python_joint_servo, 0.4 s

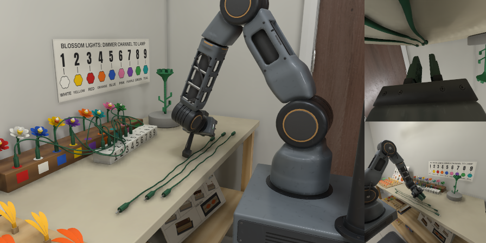R joints 9 25 133 -84 62 -25, 371 -216 55, -5 -88 -47, 100 -6 -1, 20. Torso joints 391. Base. Camera 51 790 366, 37 -89 -25, -92 -38 0
arm.servo_j([0.156, 0.439, 2.319, -1.459, 1.082, -0.442])
arm.gripper.move(0.020)
torso.move(0.391)
base.move(0.000, 0.000, 0.000)

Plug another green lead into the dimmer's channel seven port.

arm.servo_j([0.275, 0.493, 2.276, -1.566, 1.041, -0.432])
